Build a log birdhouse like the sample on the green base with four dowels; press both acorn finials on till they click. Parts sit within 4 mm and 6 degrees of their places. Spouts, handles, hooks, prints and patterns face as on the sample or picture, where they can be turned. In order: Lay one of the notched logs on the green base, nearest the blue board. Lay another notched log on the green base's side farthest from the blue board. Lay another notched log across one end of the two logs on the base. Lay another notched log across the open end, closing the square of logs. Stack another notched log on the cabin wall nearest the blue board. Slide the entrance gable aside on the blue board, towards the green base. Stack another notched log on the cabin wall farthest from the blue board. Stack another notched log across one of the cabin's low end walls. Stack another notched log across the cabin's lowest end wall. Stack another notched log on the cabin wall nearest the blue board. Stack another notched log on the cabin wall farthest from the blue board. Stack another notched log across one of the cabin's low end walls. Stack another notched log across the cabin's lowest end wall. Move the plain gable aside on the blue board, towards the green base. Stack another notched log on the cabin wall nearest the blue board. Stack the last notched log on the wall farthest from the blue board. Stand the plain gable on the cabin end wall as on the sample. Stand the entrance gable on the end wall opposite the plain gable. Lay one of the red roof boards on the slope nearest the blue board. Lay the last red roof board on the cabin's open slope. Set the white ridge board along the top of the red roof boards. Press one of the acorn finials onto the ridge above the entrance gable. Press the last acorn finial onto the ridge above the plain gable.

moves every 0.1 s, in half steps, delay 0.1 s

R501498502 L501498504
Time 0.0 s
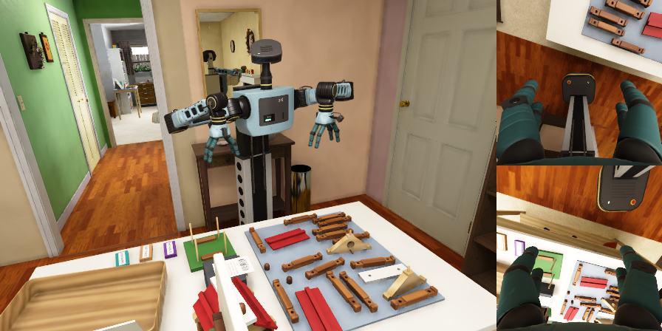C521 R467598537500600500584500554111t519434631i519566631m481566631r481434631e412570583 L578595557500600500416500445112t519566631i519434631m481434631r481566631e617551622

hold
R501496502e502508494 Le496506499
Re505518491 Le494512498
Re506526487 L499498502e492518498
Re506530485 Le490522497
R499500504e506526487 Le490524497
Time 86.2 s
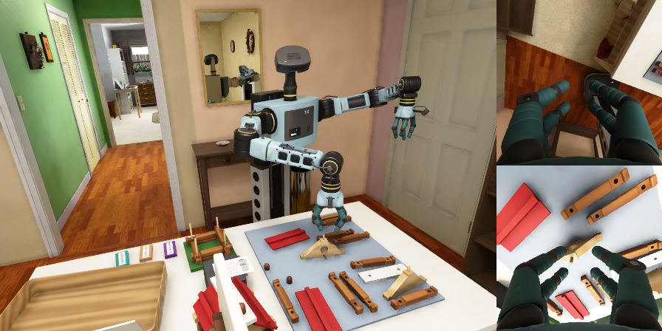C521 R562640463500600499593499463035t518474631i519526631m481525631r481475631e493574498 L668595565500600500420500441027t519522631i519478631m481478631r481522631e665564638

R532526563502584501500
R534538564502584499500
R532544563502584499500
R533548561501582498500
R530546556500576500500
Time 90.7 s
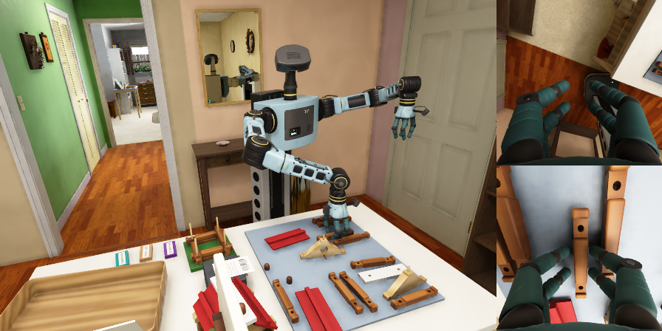C521 R573663483500600500526500403026t518479631i519522631m481521631r481479631e502583498 L668595565500600500420500441027t519522631i519478631m481478631r481522631e666563638

Rt500504500i500495500m500495500r500505500
hold
Rt500504500i500494500m500495500r500506500
Rt500504500i500494500m500495500r500506500
Rt500502500i500499500m500499500r500501500
Rt500511496i500481492m500481492r500519492
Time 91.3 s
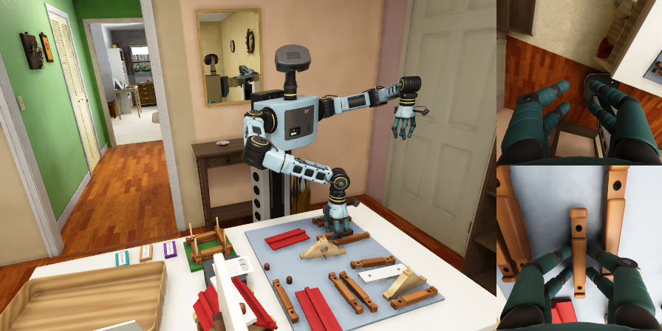C521 R573663483500600500526500403017t518483631i519517632m481517632r481483632e502583498 L668595565500600500420500441027t519522631i519478631m481478631r481522631e666563638

Rt500523488i500464478m500464479r500536478
Rt500531480i500455464m500455465r500545464
Rt500530481i500456465r500544465
Rt500529483
R499496502t500528483r500543466
R498484501
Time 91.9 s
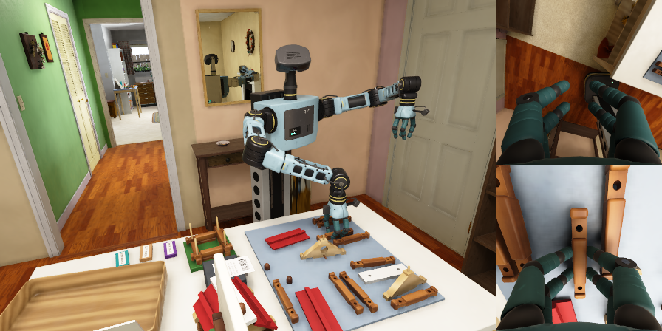C521 R573663483500600500526500403013t518486629i519515631m481515631r481486631e502583498 L668595565500600500420500441027t519522631i519478631m481478631r481522631e666563638

R494466500
R469440498500510500500
R438422493500520500500
R397424490500534500500
R365436485500544500500e376468521
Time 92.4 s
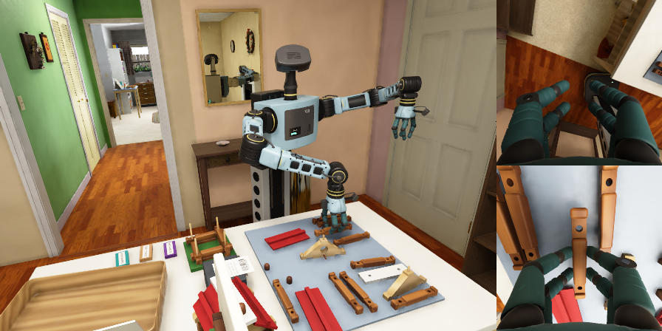C521 R568653482500600499520499402013t518486629i519515631m481515631r481486631e493578498 L668595565500600500420500441027t519522631i519478631m481478631r481522631e666563639

R345450484502552501500e361470536
R334458483502556501500
R332464484502558501500
R332468484502558501500
R332468484501558502500
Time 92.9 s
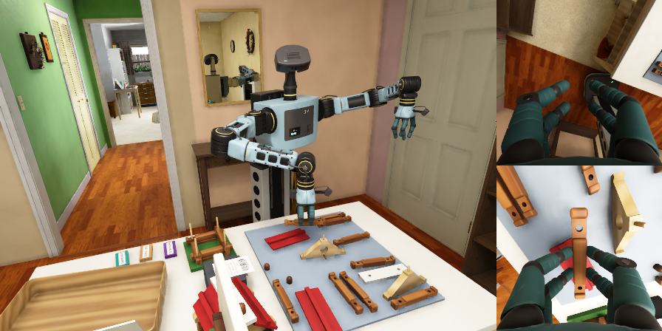C521 R537644479501600499484500401013t518486629i519515631m481515631r481486631e464574509 L668595565500600500420500441027t519522631i519478631m481478631r481522631e666563638

R330468484501558502500
R330468484501558502500
R330470484501558502500
R328474483501558502500
R328478483501558502500e446506589
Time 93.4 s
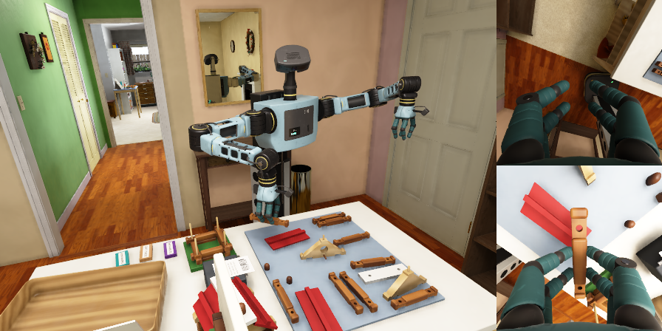C521 R504638475501600500447500415013t518486629i519515631m481515631r481486631e445574528 L668595565500600500420500441027t519522631i519478631m481478631r481522631e666563638

R326486483499558502500
R328492483499558502500
R330496484499558502500
R336498485501556502500
R354498486501550502500
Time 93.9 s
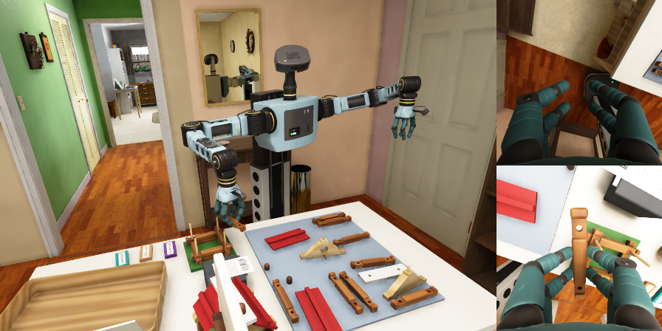C521 R470635471501600500419501442013t518486629i519515631m481515631r481486631e438574542 L668595565500600500420500441027t519522631i519478631m481478631r481522631e666563638

R376500490499542502500e493504517
R407500493499530502500e497506512
R437498497499520502500
R465498499499512502500
R483498501
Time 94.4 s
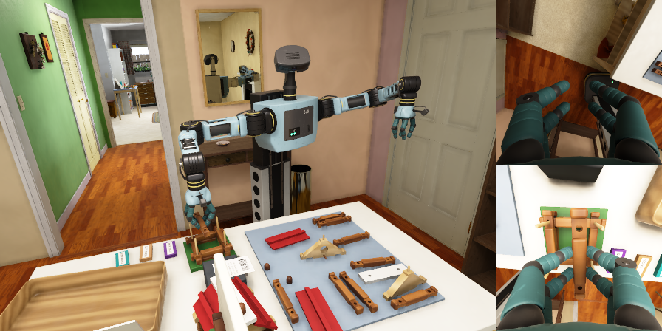C521 R450635469501600501407501463013t518486629i519515631m481515631r481486631e437575544 L668595565500600500420500441027t519522631i519478631m481478631r481522631e666563638

hold
hold
R499498502
hold
hold
hold
Rt500527484m500456464
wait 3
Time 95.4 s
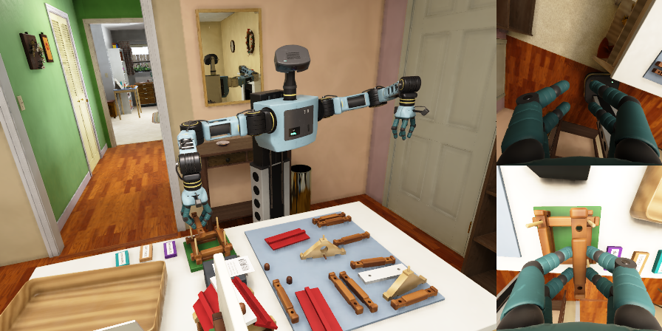C521 R448635469500600501406500465013t518486629i519515631m481515631r481486631e437575544 L668595565500600500420500441027t519522631i519478631m481478631r481522631e666563638

hold
hold
R501498502
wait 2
R492500500
R480504497
R472508494
R471512494500502500500
R478516496
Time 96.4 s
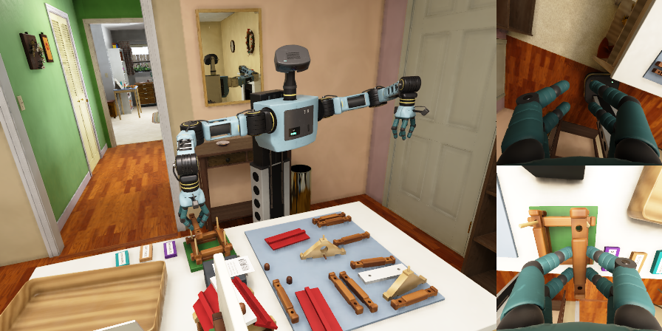C521 R445637468500600501406500465013t518486629i519515631m481515631r481486631e437575544 L668595565500600500420500441027t519522631i519478631m481478631r481522631e666563638

R488520499
R496524501
R499532502
R499544502
R501556502
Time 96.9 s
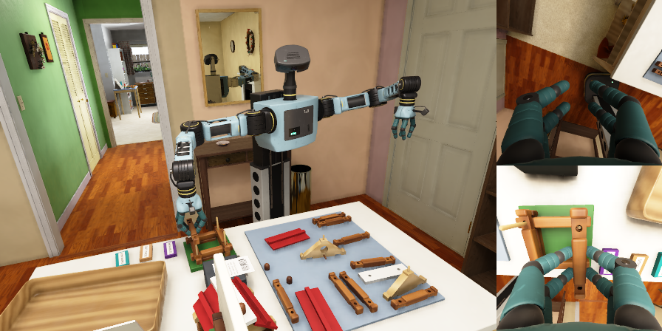C521 R443643467500600501406500466013t518486629i519515631m481515631r481486631e438575542 L668595565500600500420500441027t519522631i519478631m481478631r481522631e666563638

R501562502
R501562502
R501552502
R501538504
hold
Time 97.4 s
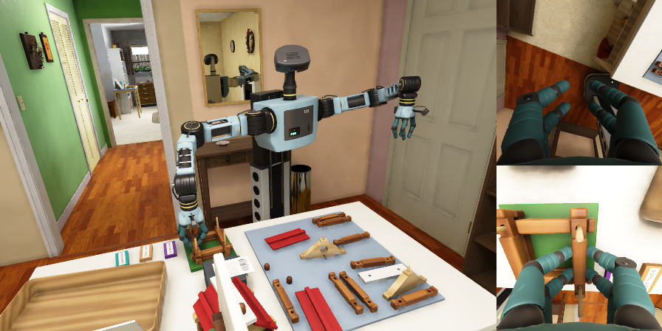C521 R443654467500600501406500466013t518486629i519515631m481515631r481486631e439575540 L668595565500600500420500441027t519522631i519478631m481478631r481522631e666563638

hold
R501502502
hold
hold
R499498502
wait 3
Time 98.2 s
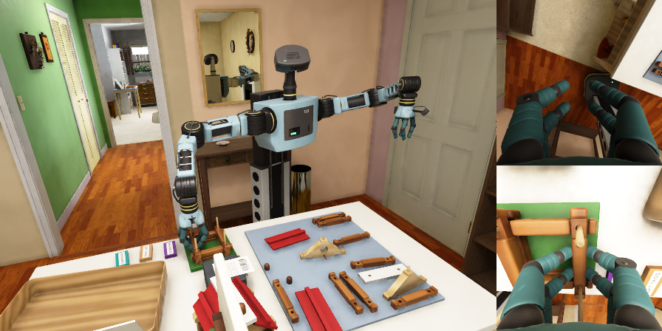C521 R443655467500600501406500466013t518486630i519515631m481515631r481486631e439575539 L668595565500600500420500441027t519522631i519478631m481478631r481522631e666563638

Rt500524488i500460472m500460472r500539473
Rt500510496i500481491m500481491r500518492
Rt500499500i500501500m500501500r500499500
Rt500497500i500503500m500503500r500497500
Rt500497500i500504500m500504500r500497500
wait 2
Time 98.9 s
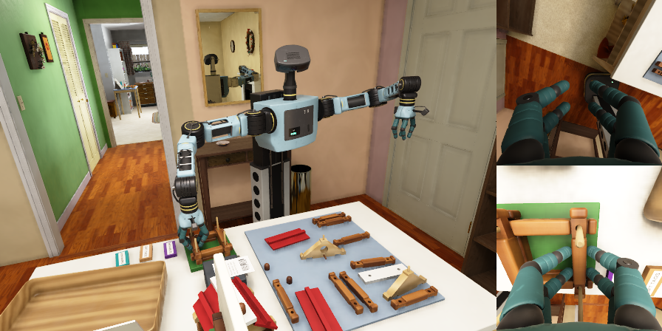C521 R443655467500600501406500466021t518481630i519519631m481519631r481482631e439575539 L668595565500600500420500441027t519522631i519478631m481478631r481522631e666563638

Rt500499500i500502500m500502500r500497500
R501498502t500498501i500502500
hold
Rt500498501
R501486502r500499500
R501470504
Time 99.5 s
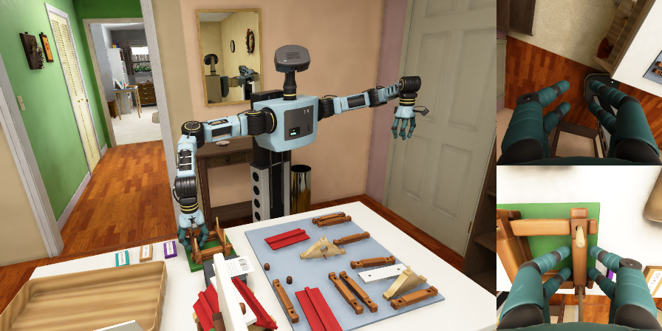C521 R443655467500600501406500466026t518479631i519521631m481521631r481479631e439575539 L668595565500600500420500441027t519522631i519478631m481478631r481522631e666563638

R501436504
R503404503
R532396513500490500500
R567408527500478500500
R607438540500464500500e494502521
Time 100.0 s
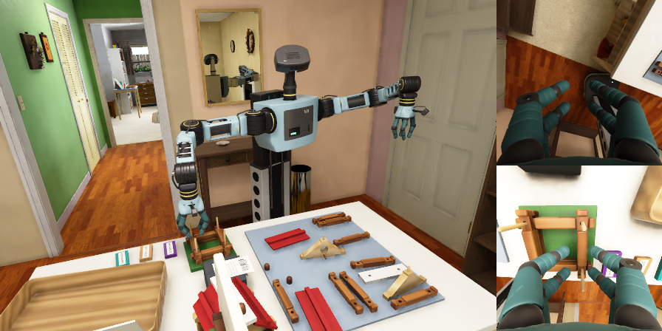C521 R447639469500600500408500462026t518479631i519521631m481521631r481479631e437574544 L668595565500600500420500441027t519522631i519478631m481478631r481522631e666563638

R636464550500456500500
R650484556500450500500
R658494559501448498500
R660502559502448499500
R660510559502448499500
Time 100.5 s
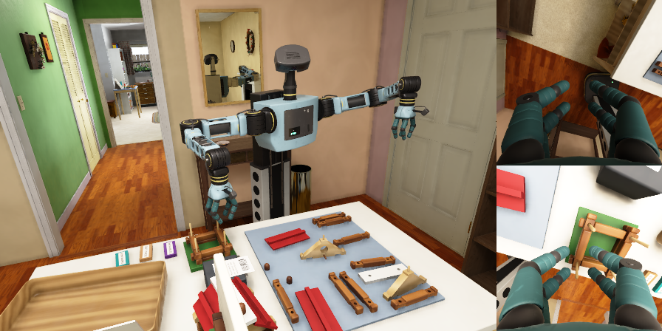C521 R476635478499600500425499434026t518479631i519521631m481521631r481479631e437573544 L668595565500600500420500441027t519522631i519478631m481478631r481522631e666563638

R659518561502448499500e526504443
R659524561501446496500
R659528561501446496500
R659528561501448496500
R659530561501448498500
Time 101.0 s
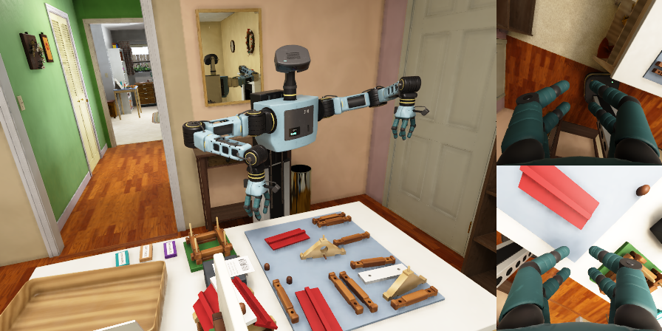C521 R507640489499600500453499412026t518479631i519521631m481521631r481479631e444574530 L668595565500600500420500441027t519522631i519478631m481478631r481522631e666563638

R659530561501448498500
R659530561501448498500
R659530561501448496500e623510395
R659530561501448496500
R658528560501448498500
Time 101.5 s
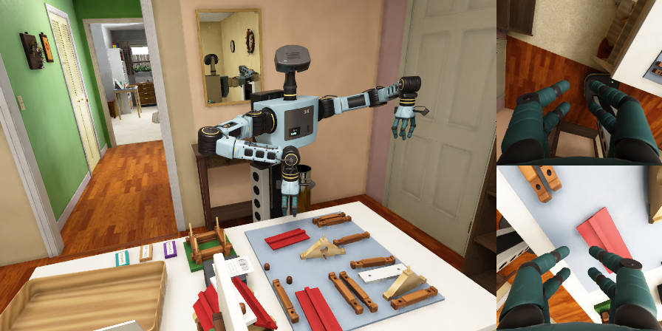C521 R539646500499600500487500401026t518479631i519521631m481521631r481479631e465576508 L668595565500600500420500441027t519522631i519478631m481478631r481522631e666563638

R655528562501448498500
R651528561501450498500
R636526555501454496500
R616522547501460496500e628512482
R587516537501470496500e596506491
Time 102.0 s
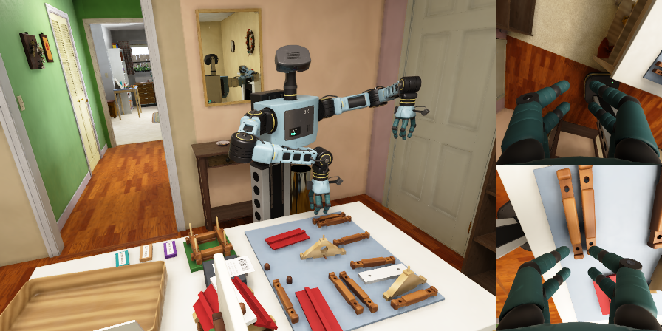C521 R568651510499600500519500402026t518479631i519521631m481521631r481479631e494579498 L668595565500600500420500441027t519522631i519478631m481478631r481522631e666563638

R560510525499480498500e565506497
R533506515499488498500e539508501
Re516506500
R505500504
hold
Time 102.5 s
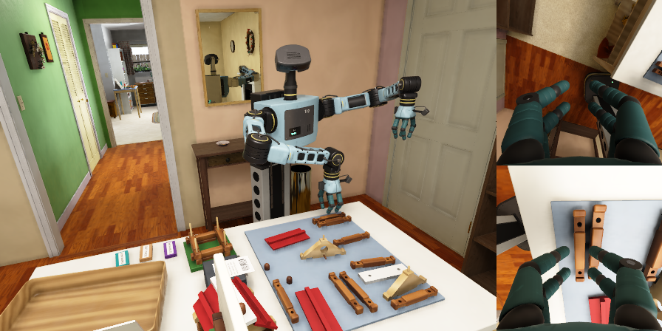C521 R576653513500600500528500404026t518479631i519521631m481521631r481479631e503580498 L668595565500600500420500441027t519522631i519478631m481478631r481522631e666563638

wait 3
R498500501
R496500499
hold
R496500499
hold
hold
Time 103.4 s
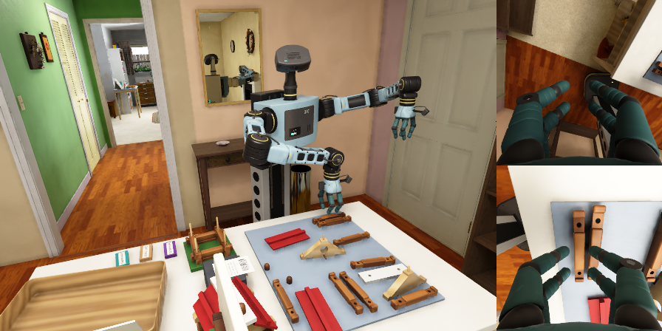C521 R576653513500600500528500404026t518479631i519521631m481521631r481479631e503580498 L668595565500600500420500441027t519522631i519478631m481478631r481522631e666563638

R498500501
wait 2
R496514505
R494528507
R494540507
R495544505
R497540503
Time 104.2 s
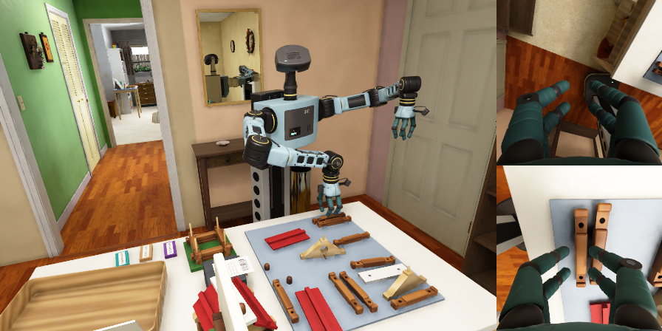C521 R575658514500600500528500404026t518479631i519521631m481521631r481479631e503583498 L668595565500600500420500441027t519522631i519478631m481478631r481522631e666563638

R498532501
R498520501
hold
hold
hold
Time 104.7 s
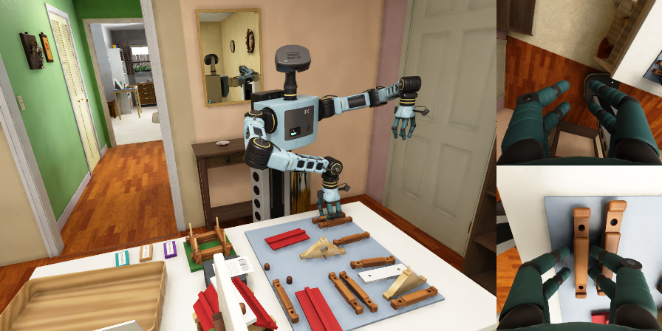C521 R575663514500600500528500404026t518479631i519521631m481521631r481479631e503585498 L668595565500600500420500441027t519522631i519478631m481478631r481522631e666563638

hold
Rt500502500i500498500m500498500r500502500
Rt500505500i500495500m500496500r500505500
Rm500496500
Rt500505500i500495500m500496500r500505500
Ri500495500m500496500r500505500
Rt500502499i500497499m500498499r500503499
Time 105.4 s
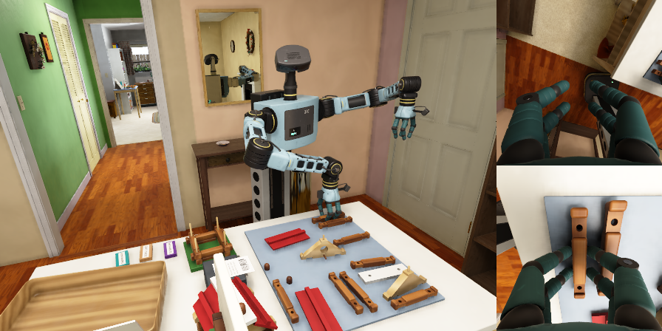C521 R575663514500600500528500404017t518484631i519517632m481517631r481483631e503585498 L668595565500600500420500441027t519522631i519478631m481478631r481522631e666563638

Rt500515493i500477489m500478490r500522490
Rt500526486i500462476m500463477r500537476
Rt500531480i500455465m500456466r500544466
Rt500530481i500456466m500457467
Rt500529482
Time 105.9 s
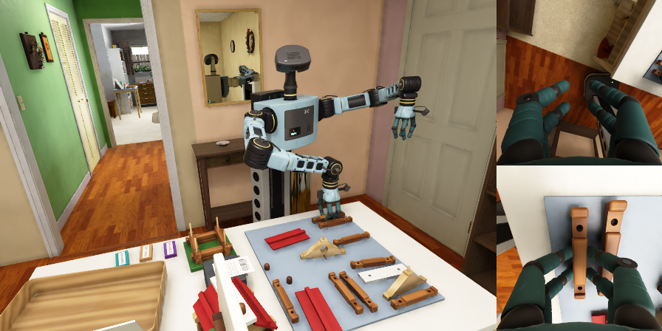C521 R575663514500600500528500404013t518486629i519516631m481515630r481486630e503585498 L668595565500600500420500441027t519522631i519478631m481478631r481522631e666563638

R499488502r500542468
R498474499
R484454483
R462436458e451464497
R435434428500498500500e425456500
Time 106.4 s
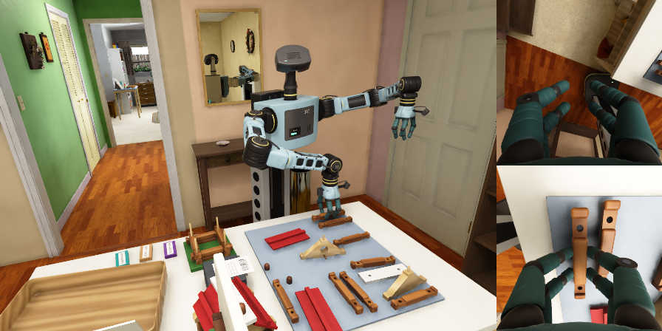C521 R573657512500600500528500404013t518486629i519516631m481515630r481486630e500582498 L668595565500600500420500441027t519522631i519478631m481478631r481522631e665563638

R413444403
R396454390
R384460387499498502500
R376462395499498502500
R367464403499496502500
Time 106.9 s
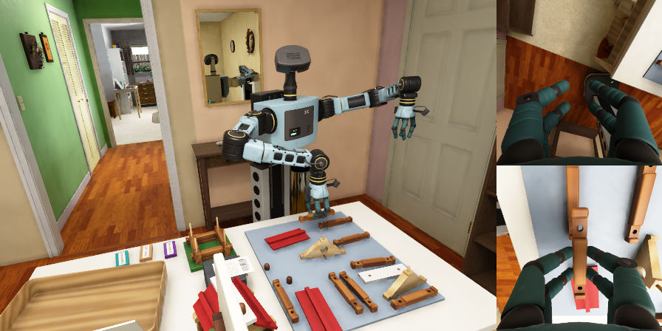C521 R553647491501600500530500405013t518486629i519516631m481515630r481486630e479576502 L668595565500600500420500441027t519522631i519478631m481478631r481522631e666563638

R359464411
R353464417
R348466427499498502500
R345466436
R342466450499498502500
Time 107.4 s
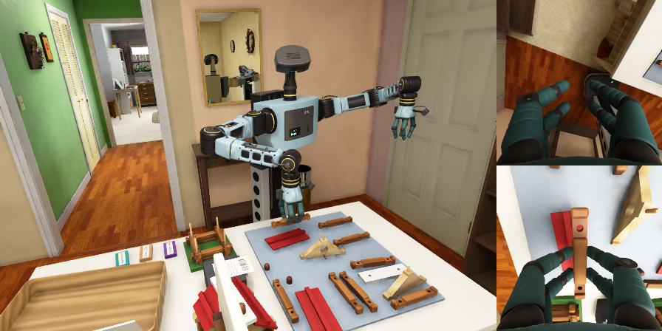C521 R521639474501600500532500405013t518486629i519516631m481515630r481486630e458574513 L668595565500600500420500441027t519522631i519478631m481478631r481522631e666564638

R337468461499498502500
R333474474
R331482486499498502500
R329490502499498502500e440504587 Le501500496
R331496517499496502500
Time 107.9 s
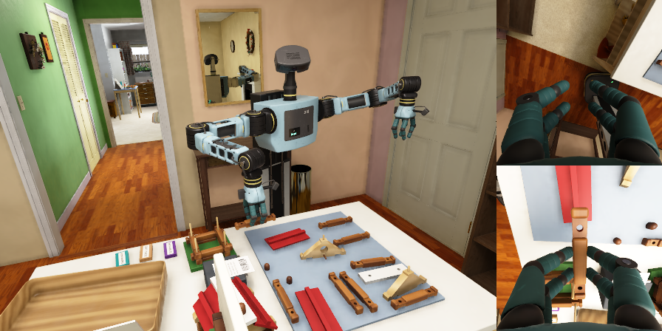C521 R492635469501600500533500406013t518486629i519516631m481515630r481486630e444573530 L668595565500600500420500441027t519522631i519478631m481478631r481522631e666564638

R334500531t500528484i500456465
R340500538
R354500538501498502500
R374498534
R406498526e488502544
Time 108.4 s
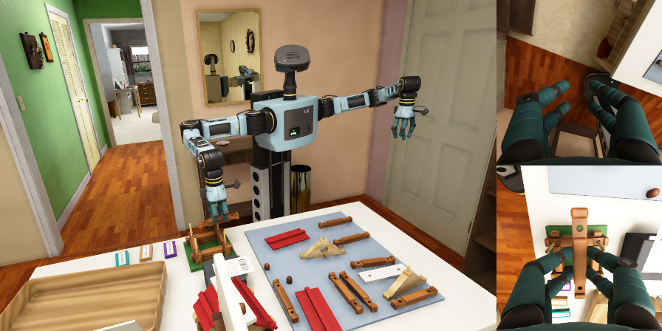C521 R459635476501600500535500406013t518486630i519515631m481515630r481486630e436574548 L668595565500600500420500441027t519522631i519478631m481478631r481522631e666564638

R434498519e493508533
R461500512e496504515
Re498500506
R493500504 Le499498502
Re501500498
